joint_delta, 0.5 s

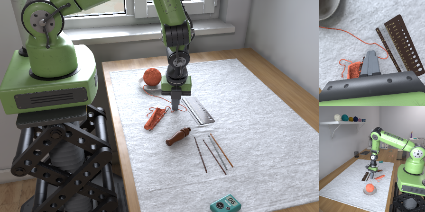R joints 0 63 -27 112 -38 6 98, 392 -32 17, 7 23 -97, 96 -27 0, 0. Torso joints 221. Camera 133 -842 584, 20 81 -56, 97 -24 0

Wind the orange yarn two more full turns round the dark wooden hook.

R466508490468488563337500
